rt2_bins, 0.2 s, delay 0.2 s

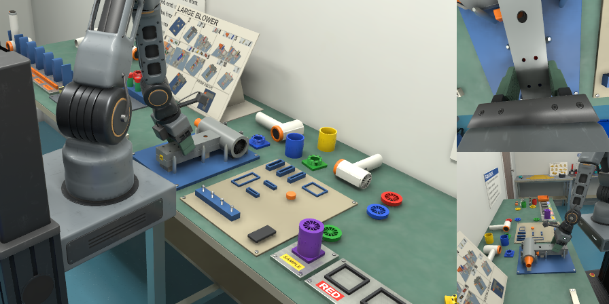R 396 124 63, 41 -4 -91, -11 -99 -1, 50. Base. Camera -519 -899 787, 64 60 -48, 70 -72 4

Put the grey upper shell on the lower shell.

0 128 128 128 128 128 128 94 128 128 128
